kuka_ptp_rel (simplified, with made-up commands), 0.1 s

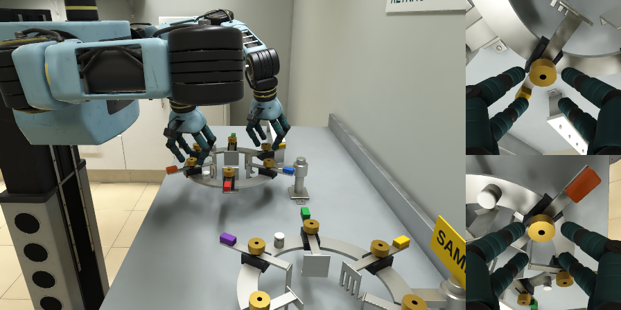R joints 96 20 -99 134 -101 71 134, 262 31 134, 8 23 -97, -95 32 0, 34, tips 19 -25 131, 19 25 131, -19 24 131, -19 -24 131. L joints 104 33 -110 108 -93 84 -136, 457 140 133, 12 21 -97, -87 50 0, 35, tips 18 25 131, 19 -26 131, -19 -24 131, -19 24 131. Torso joints 706. Base. Camera 382 -721 452, -3 92 -39, 100 3 0

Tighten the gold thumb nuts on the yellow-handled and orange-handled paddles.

R: PTP_REL {A1 -0.26, A2 0.34, A3 0.50, A4 -1.11, A5 3.33, A6 -0.20, A7 -13.01}
R: GRIP(34.1)
L: PTP_REL {A1 0.34, A2 -0.67, A3 -0.35, A4 -1.91, A5 3.35, A6 0.80, A7 10.75}
SET_torso({t1 -1.4})
